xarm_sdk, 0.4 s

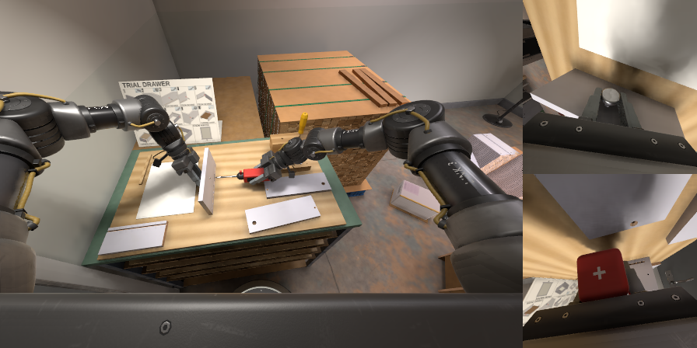R 551 36 946, -8 77 -63, -99 -10 0, 42. L 525 239 962, -24 -35 -90, 95 8 -29, 30. Base. Head 0 52. Camera 125 1 1512, 61 0 -79, 0 -100 0
right.set_servo_cartesian([550.5, 35.6, 945.7, 179.9, 50.6, -84.1])
right.set_gripper_position(323)
left.set_servo_cartesian([524.7, 239.0, 962.4, -162.3, 18.5, 100.7])
left.set_gripper_position(233)
base.move(0.0, 0.0, 0.0)
head.move(0.0, 52.1)

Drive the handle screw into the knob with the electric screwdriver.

right.set_servo_cartesian([550.8, 35.2, 946.3, 179.8, 50.7, -84.2])
right.set_gripper_position(246)
left.set_servo_cartesian([526.3, 241.8, 961.0, -162.4, 18.3, 100.8])
left.set_gripper_position(0)
